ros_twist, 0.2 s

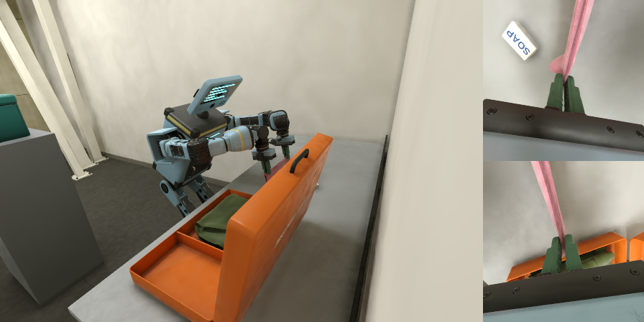R 580 -82 155, 19 -1 -98, 98 -7 19, 8. L 595 148 155, 19 0 -98, -98 8 -19, 5. Base. Camera 1055 -1061 678, -50 78 -39, 86 51 -7

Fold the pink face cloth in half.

right_twist: {linear: {x: 0.043, y: -0.001, z: -0.014}, angular: {x: 0.01, y: -0.13, z: 0.01}}
right_gripper: {position: 0.007}
left_twist: {linear: {x: 0.038, y: -0.003, z: -0.015}, angular: {x: -0.01, y: -0.12, z: 0.04}}
left_gripper: {position: 0.000}
cmd_vel: {linear: {x: 0.000, y: 0.000}, angular: {z: 0.00}}
